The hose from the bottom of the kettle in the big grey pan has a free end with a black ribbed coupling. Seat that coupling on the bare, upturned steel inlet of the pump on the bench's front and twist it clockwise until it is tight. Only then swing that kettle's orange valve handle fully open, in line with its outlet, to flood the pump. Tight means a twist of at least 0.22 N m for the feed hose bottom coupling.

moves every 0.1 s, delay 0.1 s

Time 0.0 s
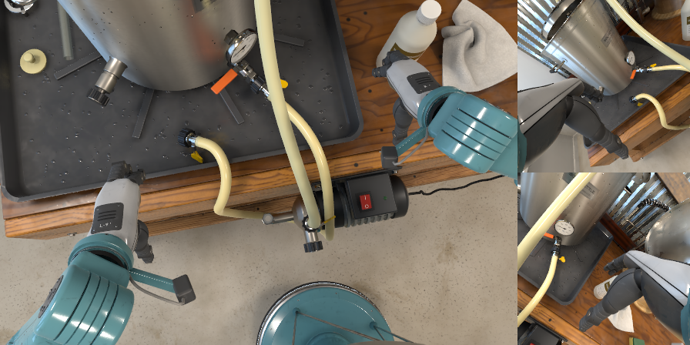C579 R552667309500600500482500598096t515488623i521606624m504606625e613664275 L459655265500600500519500402096t515512623i521394624m504394625e425659208

hold
Lt507496501i500497499m500499500
Lt537473501i501491496m500491499
Lt558443487i503475486m500477495
Lt552417467i505469479m500461482
Lt513410452i505469475m500464479
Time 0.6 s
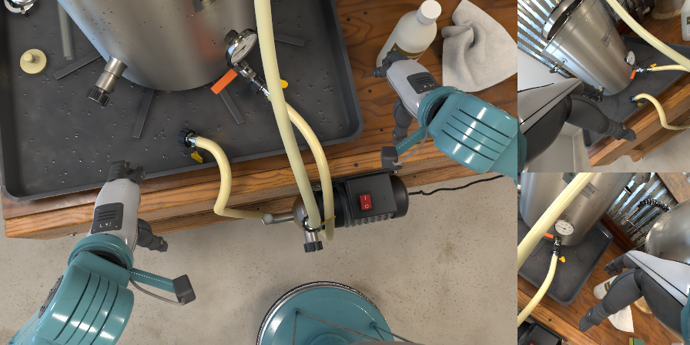C579 R552667309500600500482500598096t515488623i521606624m504606625e613664275 L459655265500600500519500402084t561479621i523380618m504379623e425659208

Lt488434462
Li501495494m500492493
Lt488488493i500504504m501500500
Li498522514m501512509
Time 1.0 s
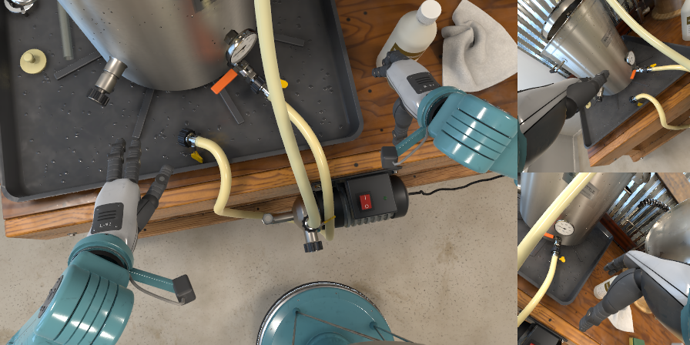C579 R552667309500600500482500598096t515488623i521606624m504606625e613664275 L459655265500600500519500402032t562400576i527357598m504349604e425659208

Lt501502502i497544514m501536515
Lt504504503i497553503m500553509
Lt504505503i498541494m500548500
Lt504503501m500533492
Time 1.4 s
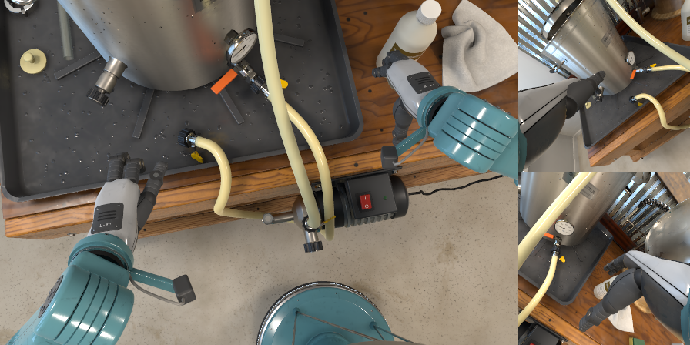C579 R552667309500600500482500598096t515488623i521606624m504606625e613664275 L459655265500600500519500402000t562402578i523407611m505393619e425659208

hold
Lt501501501i500502499
Lt500501501
L501505504500502500500
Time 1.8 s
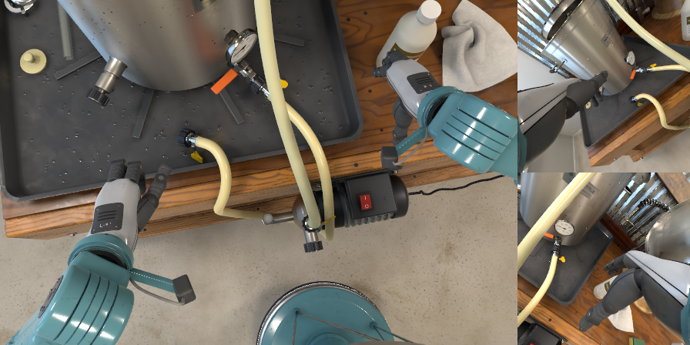C579 R552667309500600500482500598096t515488623i521606624m504606625e613664275 L459655265500600500519500402000t564404579i523419605m505415611e425659208

L502513510500504499500e497502493
L504524518500507497500e494502486
L506533525500509496500e496507490
L507539529500511496500e499515497
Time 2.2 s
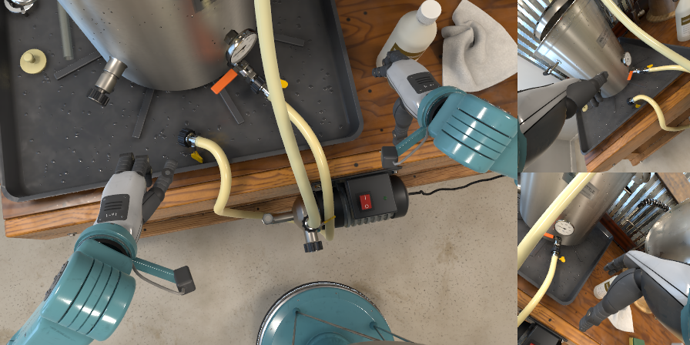C579 R552667309500600500482500598096t515488623i521606624m504606625e613664275 L461662270503600499511499401000t564404580i523420605m505416611e423661205

L507541531500512496500
L507541531500512496500
L507541531500512496500
L507541531500512496500
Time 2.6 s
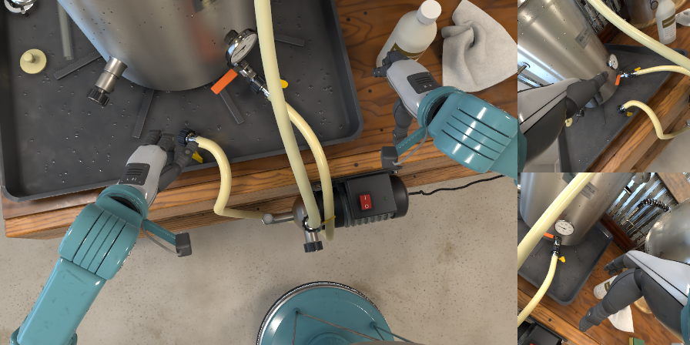C579 R552667309500600500482500598096t515488623i521606624m504606625e613664275 L464679283508600497494498400000t564404580i523420605m505416611e425669208

L507541531500512496500
L508541531500511496500
L508541530501511496500
L507543527501511496500
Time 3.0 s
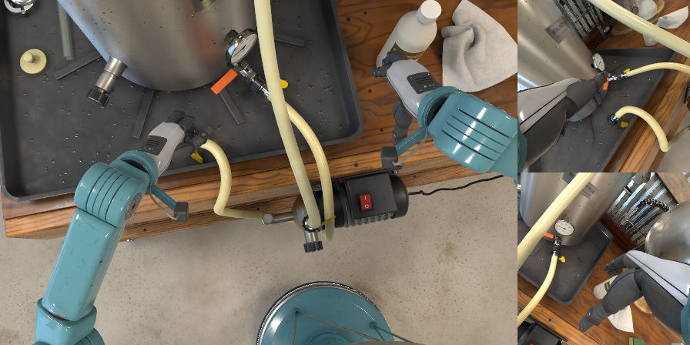C579 R552667309500600500482500598096t515488623i521606624m504606625e613664275 L467697296513599495477498403000t564404580i523420605m505416611e430677214

L505545524500511496500
L504541519500509497500
L503534513501507498500
L502523507501504499500
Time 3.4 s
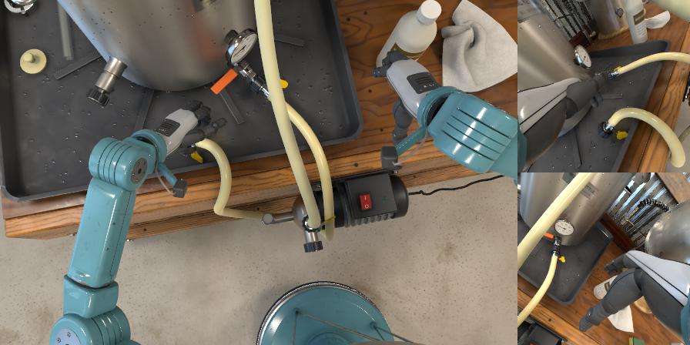C579 R552667309500600500482500598096t515488623i521606624m504606625e613664275 L469715305518598492462499407000t564404580i523420605m505416611e436685220

hold
hold
L500499500500500500500
L500500500
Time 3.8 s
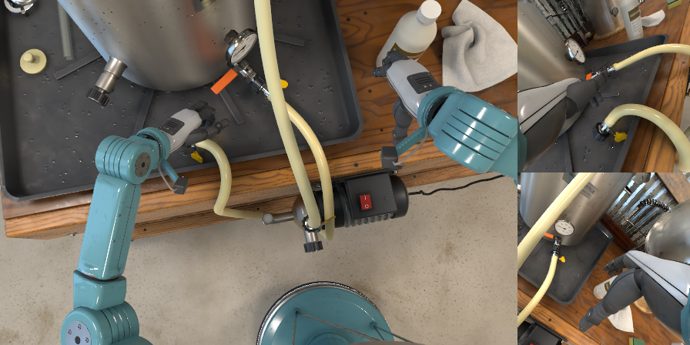C579 R552667309500600500482500598096t515488623i521606624m504606625e613664275 L470719306518598492460500408000t564404580i523420605m505416611e437686220

hold
L501503500
L501507500
L502513500
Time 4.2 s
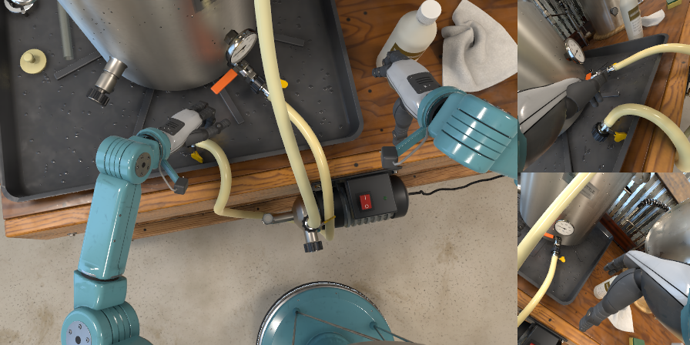C579 R552667309500600500482500598096t515488623i521606624m504606625e613664275 L470720306518598492460500408000t564404580i523420605m505416611e437686220

L503518500
L504521499
L503522499
L502522497
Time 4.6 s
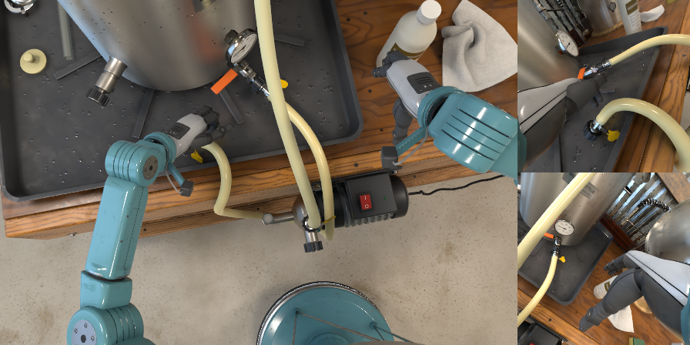C579 R552667309500600500482500598096t515488623i521606624m504606625e613664275 L471729306518598492460500408000t564404580i523420605m505416611e438690219

L502521495
L501516492
L498507491
L496502491
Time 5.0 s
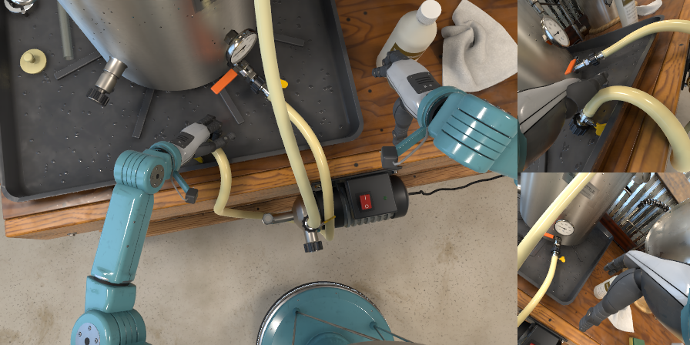C579 R552667309500600500482500598096t515488623i521606624m504606625e613664275 L471735303518598492460500408000t564404580i523420605m505416611e437693216

L497500493
L498500495
hold
hold
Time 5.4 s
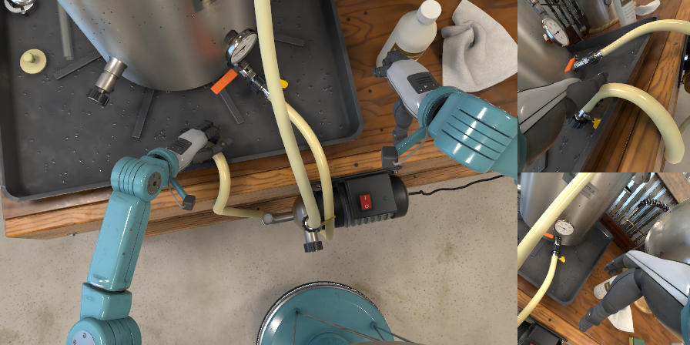C579 R552667309500600500482500598096t515488623i521606624m504606625e613664275 L471735301518598492460500408000t564404579i523420605m505416611e436693214

hold
hold
Li500512493m500513493
Li500513492m500515492
Li500512492m500514492
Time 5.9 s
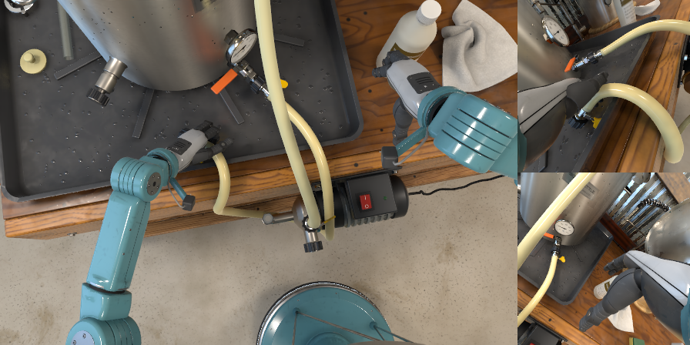C579 R552667309500600500482500598096t515488623i521606624m504606625e613664275 L471735301518598492460500408000t564404579i523426602m505422608e436693214

Li499510491m500512490
Li500499501m500510490
Li500502498m500502498
Li500503498m500502498
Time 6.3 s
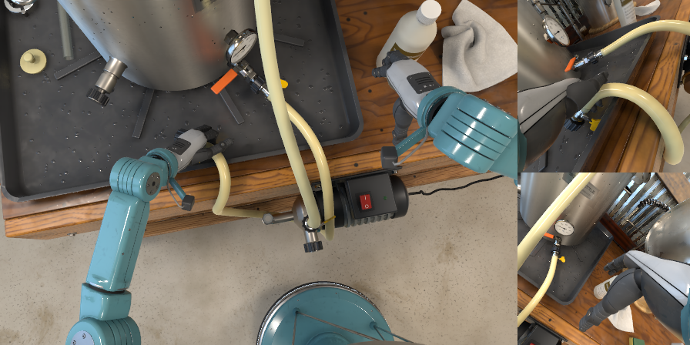C579 R552667309500600500482500598096t515488623i521606624m504606625e613664275 L470735301519598492460500408000t565405579i522434596m505437597e436693214

Li500504497m500503497
Li500504496
Li500505495m500505495
L500499500500500500500i500505495m500504494
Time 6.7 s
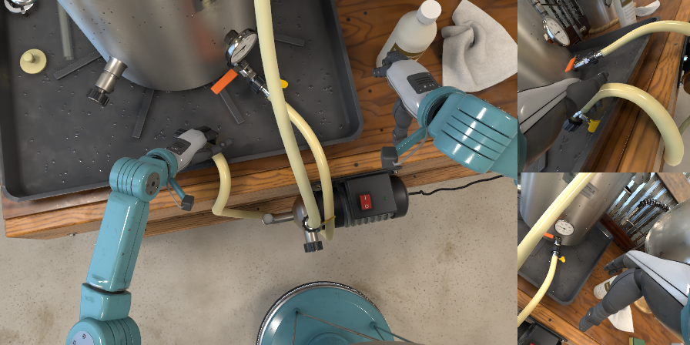C579 R552667309500600500482500598096t515488623i521606624m504606625e613664275 L470735301519598492460500408000t565405579i523438593m505439595e436693214

L500495499500499498500i500504495m500504495
L500489498500498495500i500503496m500503496
L499482497501497492500i500503496m500503496
L500477497501497489500t498499500i500503496m500503495
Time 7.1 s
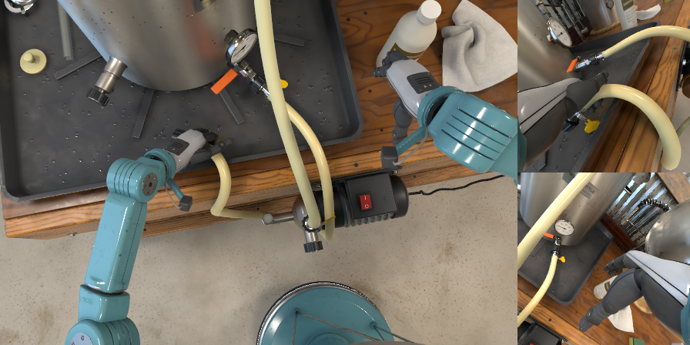C579 R552667309500600500482500598096t515488623i521606624m504606625e613664275 L471732300524597492462502408000t565405580i523443588m505444589e435692212

L505475497500496486500t495497499i500503496
L510476497500495483500t495497499i500503496m500502495
L515479497500494482500t495498499i499502496m500502495
L518484497500495482500t496498499i500502496
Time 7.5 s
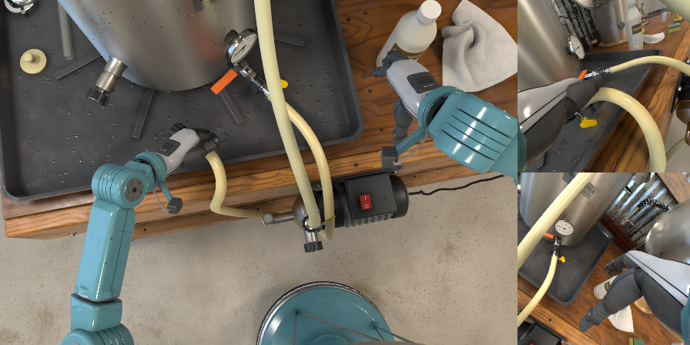C579 R552667309500600500482500598096t515488623i521606624m504606625e613664275 L474722299545589495469510405000t561402579i522446585m505447583e433693209

L519487497500495482500t496499499i500502496m500502495
L520488497500495482500t496499499i500502496m500501496
L519489495500494482500i500502496m500501496
L518491493500494481500t498499500i500502496m500501496
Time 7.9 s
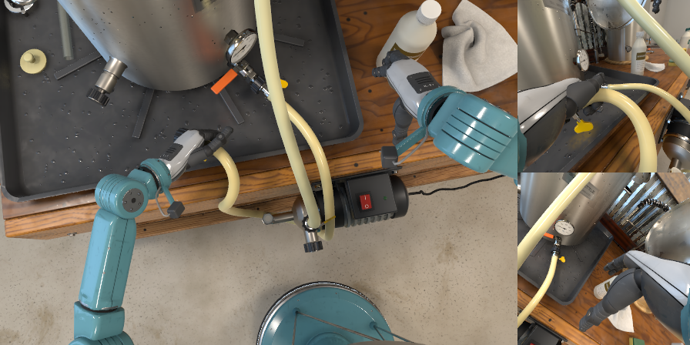C579 R552667309500600500482500598096t515488623i521606624m504606625e613664275 L484716298567574499480517403000t555401578i522450582m505449578e434698205

L517493491500495481500i500502496m500501496e501512484
L518495490501495482500i500502496m500501496
L517496488500495482500i500502496m500501496
L517497487500495482500i500502496m500501496
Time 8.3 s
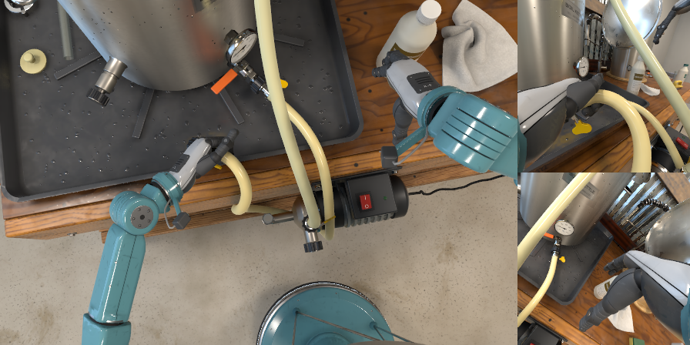C579 R552667309500600500482500598096t515488623i521606624m504606625e613664275 L492713294584554506494521403000t554400578i522453579m505451575e435704197

L516498486500495482500i500501495m500500496
L516499485500495481500i500501495m500500496
L517500484500495481500i500501495m500500496
L517500483500495482500i500501495m500500496
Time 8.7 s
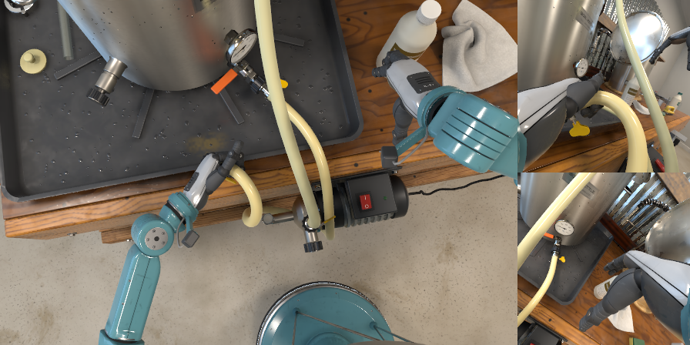C579 R552667309500600500482500598096t515488623i521606624m504606625e613664275 L499711289595529513507521403000t554400578i522456577m505454572e440713188

L516500483500495482500i501501495m500500496
L516501483500495482500t502501500m500500496
L517501483500495482500t505502501i500501495m500500496
L517501484500495482500t507503501m500500496
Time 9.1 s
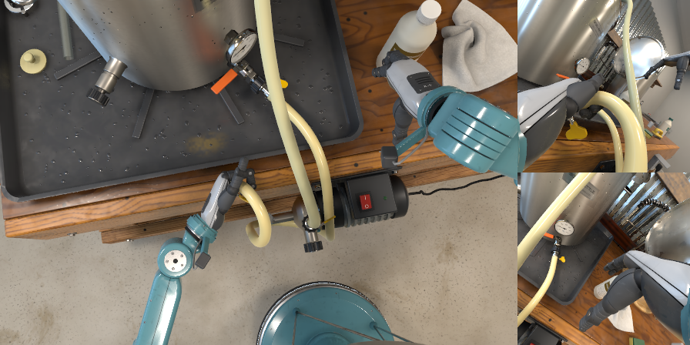C579 R552667309500600500482500598096t515488623i521606624m504606625e613664275 L506710282598504521520518404000t555400578i522458574m505456569e451723177

L517502484500495482500t509504502m500500496
L517508485499494481500i500501495m500500496
L518518488499495481500m500500496
L517526492500495484500m500500496
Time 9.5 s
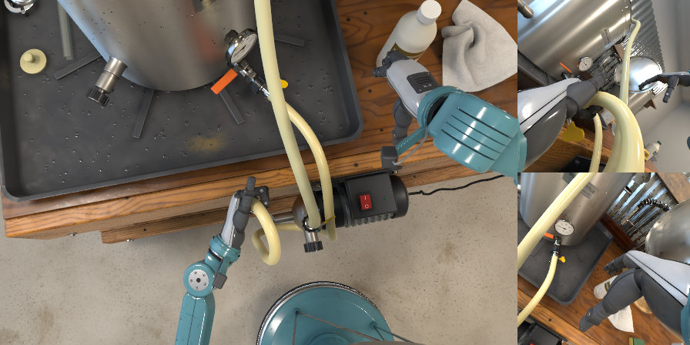C579 R552667309500600500482500598096t515488623i521606624m504606625e613664275 L513712275593477529532511406000t564404580i521459573m505458567e474732167

L513531496500496488500m500500495e549508494
L509529499500498491500
L506522501499499494500
L504514501499499496500m500499495
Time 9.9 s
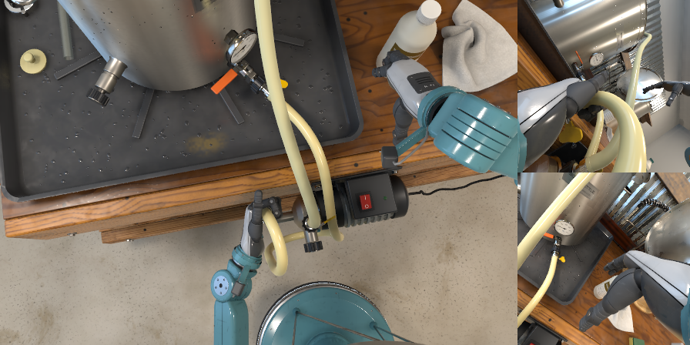C579 R552667309500600500482500598096t515488623i521606624m504606625e613664275 L518723274586462533538506408000t564404580i521459573m505459566e490735166

hold
L501501500i501501495
hold
hold
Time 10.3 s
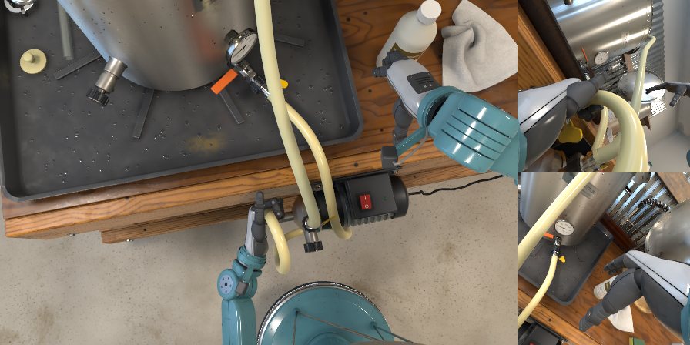C579 R552667309500600500482500598096t515488623i521606624m504606625e613664275 L518726274585460534539505408000t565404580i522459573m505459565e492735166

Lm500499495
L500499500499500500500
hold
hold
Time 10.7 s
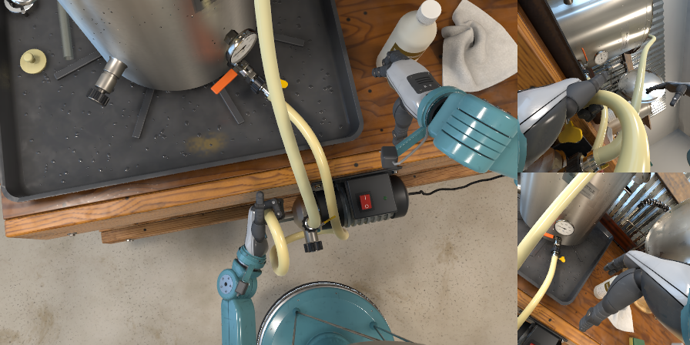C579 R552667309500600500482500598096t515488623i521606624m504606625e613664275 L518726274585460534539505408000t565404580i522459572m506459565e492735166

hold
hold
hold
hold
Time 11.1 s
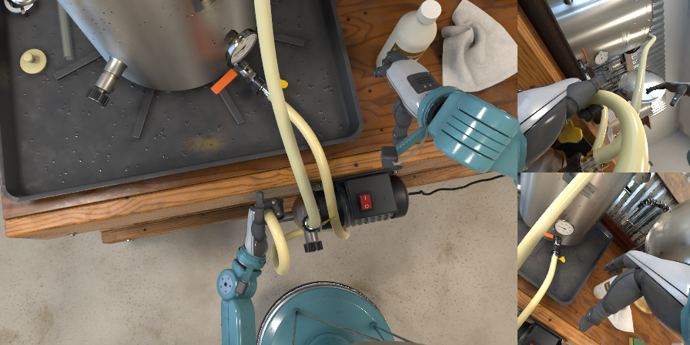C579 R552667309500600500482500598096t515488623i521606624m504606625e613664275 L518726274585460534539505408000t565404580i522459572m506459565e492735166

hold
hold
hold
hold
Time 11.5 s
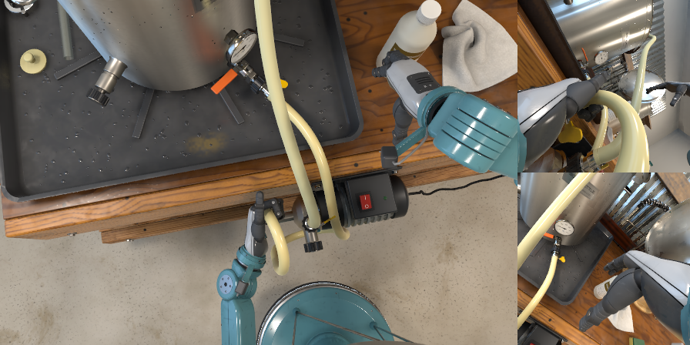C579 R552667309500600500482500598096t515488623i521606624m504606625e613664275 L518726274585460534539505408000t565404580i522459572m506459565e492735166

hold
hold
hold
hold
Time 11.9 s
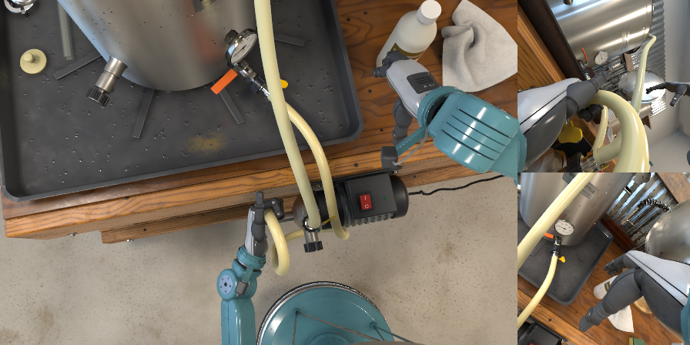C579 R552667309500600500482500598096t515488623i521606624m504606625e613664275 L518726274585460534539505408000t565404580i522459572m506459565e492735166

hold
hold
hold
hold
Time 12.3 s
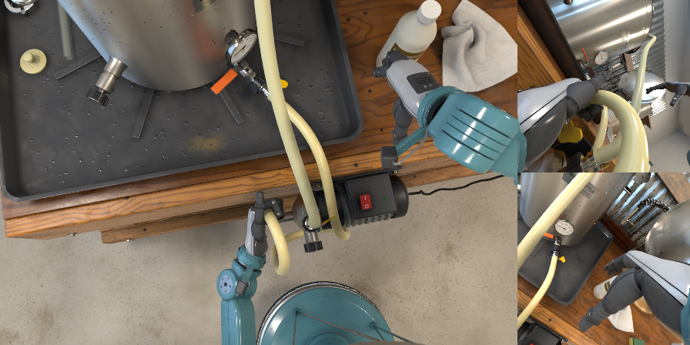C579 R552667309500600500482500598096t515488623i521606624m504606625e613664275 L518726274585460534539505408000t565404580i522459572m506459565e492735166

hold
hold
hold
hold
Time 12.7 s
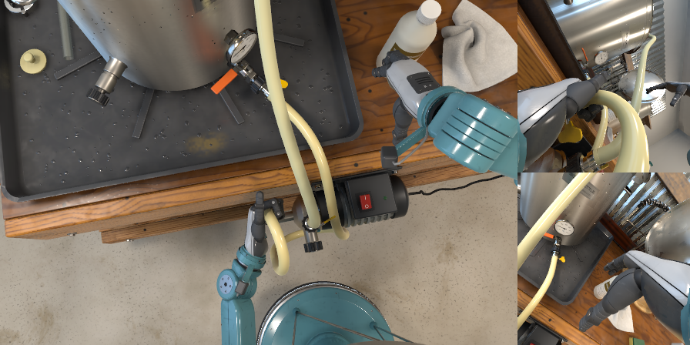C579 R552667309500600500482500598096t515488623i521606624m504606625e613664275 L518726274585460534539505408000t565404580i522459572m506459565e492735166

hold
hold
hold
Le494500500
Le486499500
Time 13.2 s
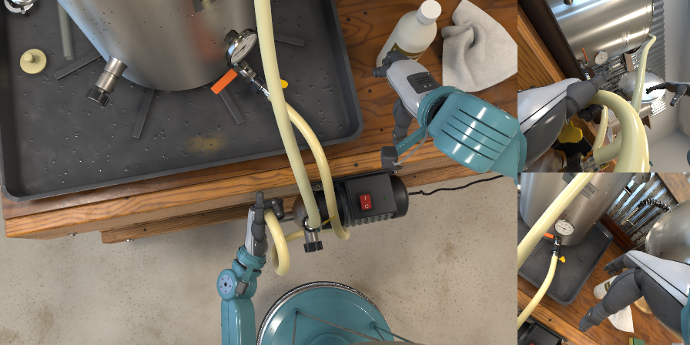C579 R552667309500600500482500598096t515488623i521606624m504606625e613664275 L518726274585460534539505408000t565404580i522459572m506459565e491735166

Le481499500
Le480498501
L501501500499499500500e487499499
L500502500498496499500e500499496
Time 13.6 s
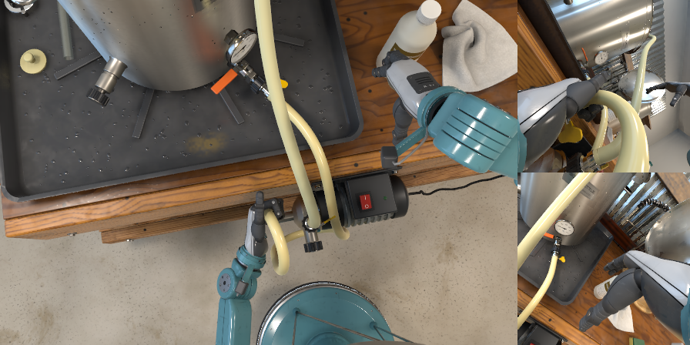C579 R552667309500600500482500598096t515488623i521606624m504606625e613664275 L518726274585460534539505408000t565404580i522459572m506459565e484734166

L499503499497493498500
L498504499497490498500
L498505499497488498500
L499505500497488497500
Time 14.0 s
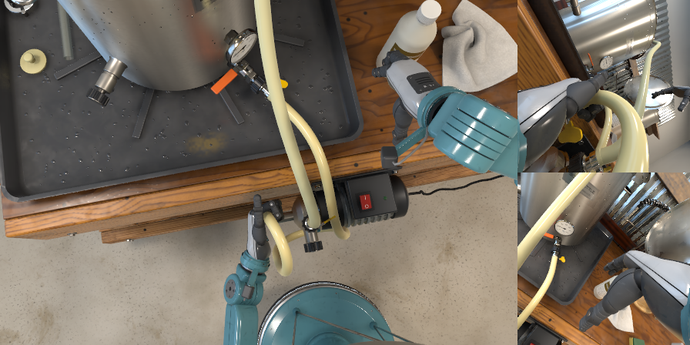C579 R552667309500600500482500598096t515488623i521606624m504606625e613664275 L517728274579460547551501414000t565404580i522459572m506459565e492734162

L499505500497489497500
L499505499498489497500e521498494
L499506500498492498500e512499496
L500508500e505500500
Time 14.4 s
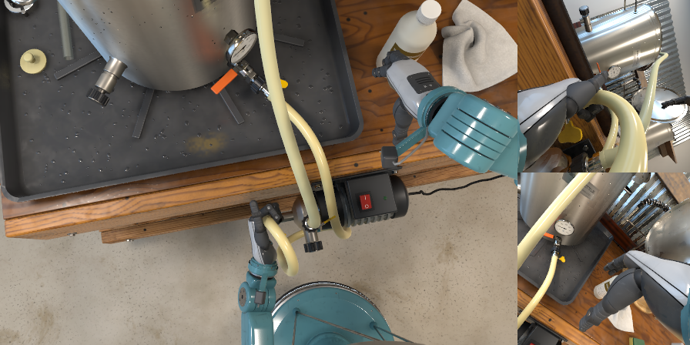C579 R552667309500600500482500598096t515488623i521606624m504606625e613664275 L516730275570458559563496422000t565404580i522459572m506459565e501734160

L500506501e500500503
L501504503e497501504
L501503505e497502505
L501501506e499502506
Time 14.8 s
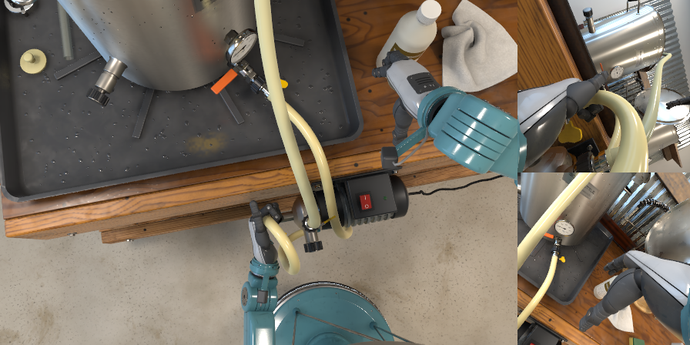C579 R552667309500600500482500598096t515488623i521606624m504606625e613664275 L516732276570459559563496423000t565404580i522459572m506459565e500734161

L501501505498499499500
L501502505495499499500
L502504505494500499500m499499495
L502505504493500499500e500499498
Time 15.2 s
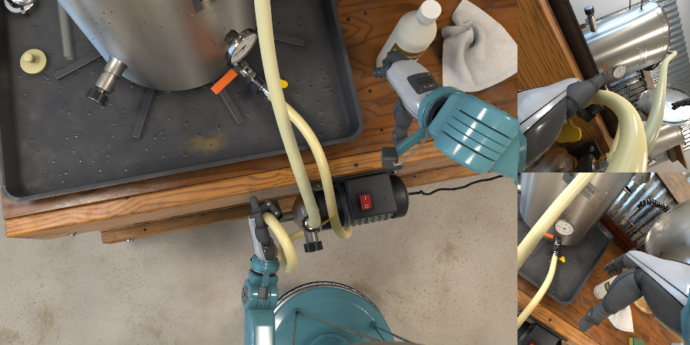C579 R552667309500600500482500598096t515488623i521606624m504606625e613664275 L516733278569463562564493424000t565404580i522459572m506460564e499734161

L500505502494500499500e502499498
L500506501e503500500
hold
L500505500
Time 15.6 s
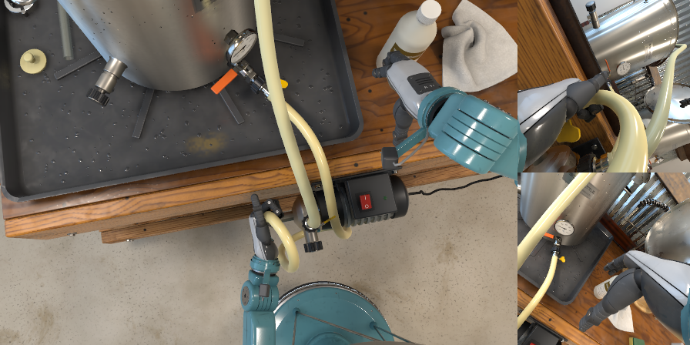C579 R552667309500600500482500598096t515488623i521606624m504606625e613664275 L517734278570467564564490424000t565404580i522460572m505460564e499734160

hold
hold
hold
L500505499500503497500
L501505498500507497500
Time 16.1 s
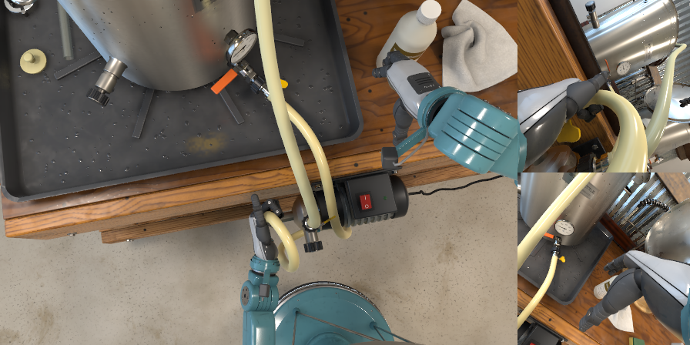C579 R552667309500600500482500598096t515488623i521606624m504606625e613664275 L517734278570467563564490424000t565404580i522460572m505460564e498734160

L501505497499511497500e478501504
L502505496499515497500
L502505495500517497500
L501505495500517497500
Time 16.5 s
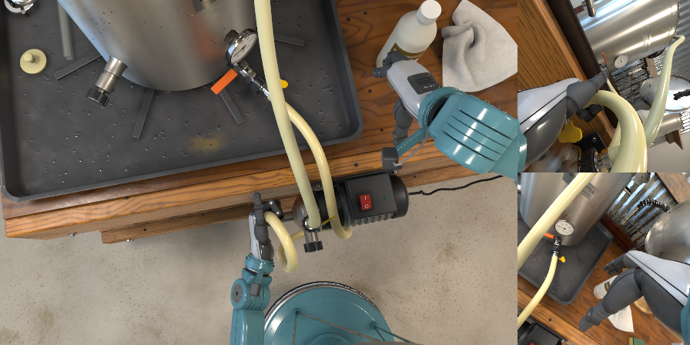C579 R552667309500600500482500598096t515488623i521606624m504606625e613664275 L518734276580468550549490414000t565404580i522460572m505460564e484734163

L501505495499516497500e476498512
L501505495499516497500e483499512
L501505496499514497500e488499511
L501504497499511497500e491499510
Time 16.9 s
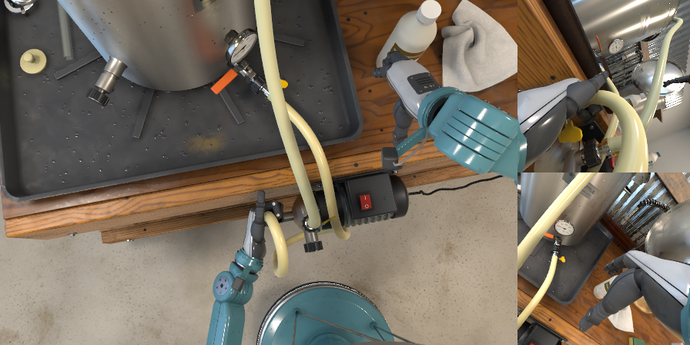C579 R552667309500600500482500598096t515488623i521606624m504606625e613664275 L519734273589467531529490405000t565404580i522460572m505460564e474733167

L500502498499507497500
L500499499
L500497500
L500495500
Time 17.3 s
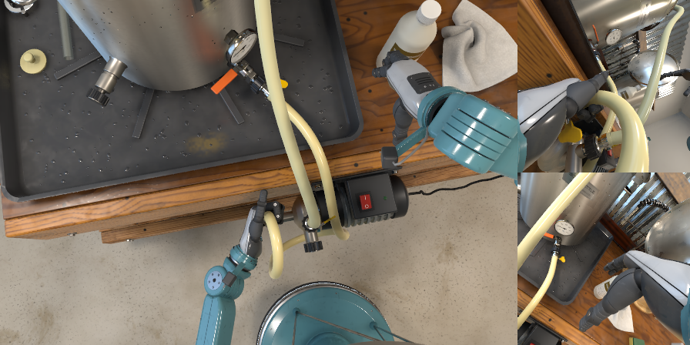C579 R552667309500600500482500598096t515488623i521606624m504606625e613664275 L519734272591467524521489403000t565404580i522460572m505460564e472732168

Li500500495m500499495
hold
L501496500
hold
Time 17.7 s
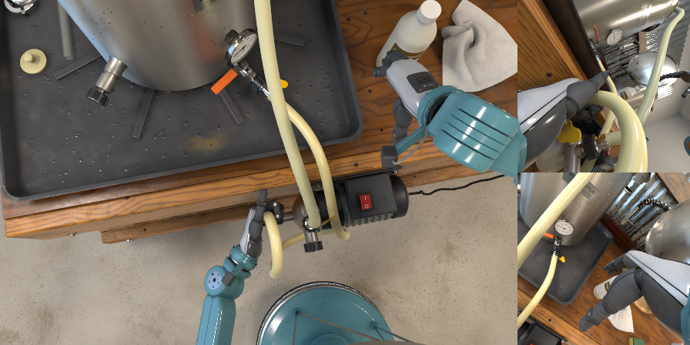C579 R552667309500600500482500598096t515488623i521606624m504606625e613664275 L518733272591465524521488403000t565404580i522460572m505460564e473732168

hold
hold
hold
Li499504501m500500508
Li499503502
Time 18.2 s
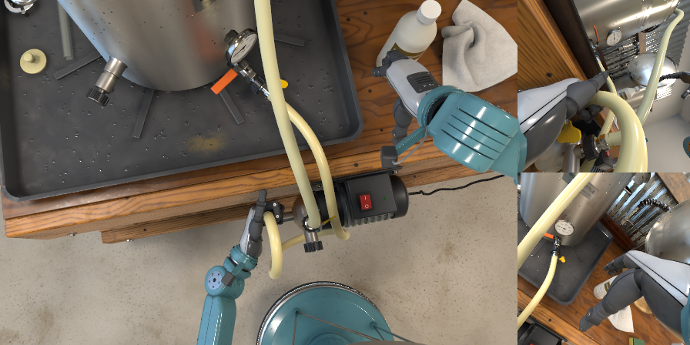C579 R552667309500600500482500598096t515488623i521606624m504606625e613664275 L518733272590464524521488403000t565404580i522460572m505460564e473732168

Li500497508m500499508
Li501497509m500498509
Li501496509m500498509
Li501495509m500497509
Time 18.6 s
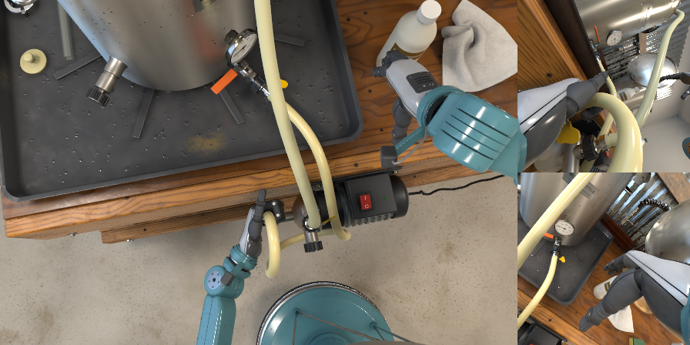C579 R552667309500600500482500598096t515488623i521606624m504606625e613664275 L518733272590463524521488403000t564404580i521460580m505459575e473732168

Li500495509m500496509
Li500494509m500496509
L502502500500500502500i500493508m500495509
Li500493508m500494509
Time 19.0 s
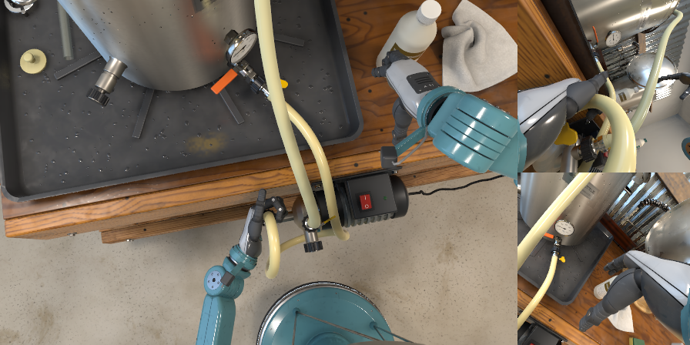C579 R552667309500600500482500598096t515488623i521606624m504606625e613664275 L518732272590464524521489403000t564404580i522454591m505455586e472732168

Li500492508m499494509
Li500493507m499493509
Li500494506m498492508
Li500496505m499491508
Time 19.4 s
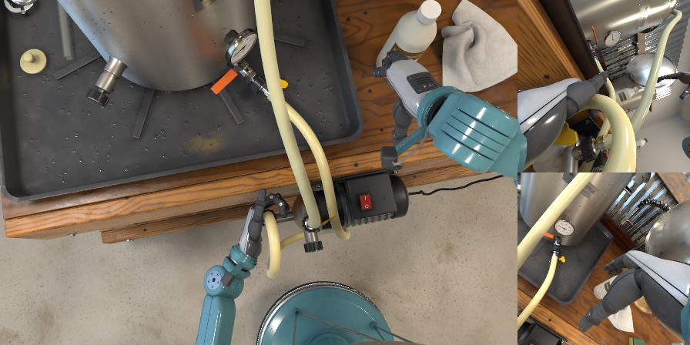C579 R552667309500600500482500598096t515488623i521606624m504606625e613664275 L518732272591465523521489403000t564404580i522445600m505448598e472732168

Li500497504m500491507
L501501500499503502500i499498504m501490507
L499501500499505504500i499498504m501490506
L496500501500508507500i500498504m500493505
